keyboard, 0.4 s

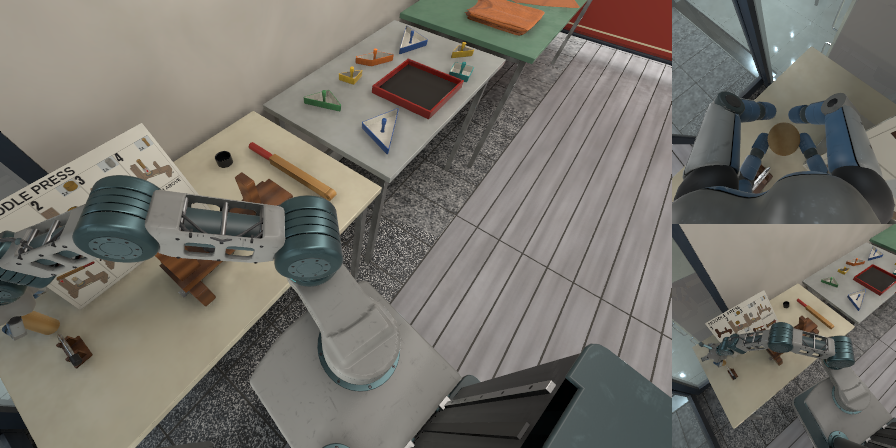R -736 658 204, -69 72 -3, 48 49 73, 49, tips 0 -27 153, 21 0 151, 0 41 157, -41 0 157. Base. Camera 791, 0 83 55, 100 0 0

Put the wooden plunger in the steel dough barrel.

> d29 r44 w21 e1 x15
